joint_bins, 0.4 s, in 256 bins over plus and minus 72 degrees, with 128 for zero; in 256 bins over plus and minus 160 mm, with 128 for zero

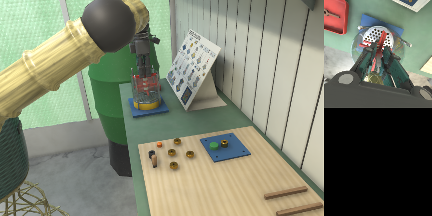R joints 119 14 74 93 -62 -81 77, 700 131 168, 0 1 -100, -8 -100 -1, 17. Torso joints 527. Base. Camera 445 -900 555, 26 84 -47, 94 -33 -6

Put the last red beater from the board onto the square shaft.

128 128 128 128 128 128 128 0 128 128 128 128
